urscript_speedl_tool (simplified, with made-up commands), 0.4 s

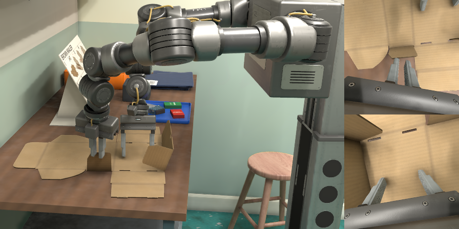R -86 635 1503, 2 94 -34, -100 0 -7, 75. L -191 575 1355, -3 97 25, 96 10 -28, 14. Base. Camera 653, 1 32 95, 100 -4 0

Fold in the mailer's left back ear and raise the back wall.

right: speedl(in_tool([0.001, 0.001, 0.003, 0.00, 0.00, 0.00]), a=5)
right: rq_move(80)
left: speedl(in_tool([0.121, -0.031, 0.093, -0.02, -0.14, -0.66]), a=5)
left: rq_move(223)
set_base([0.000, 0.000, -0.007])
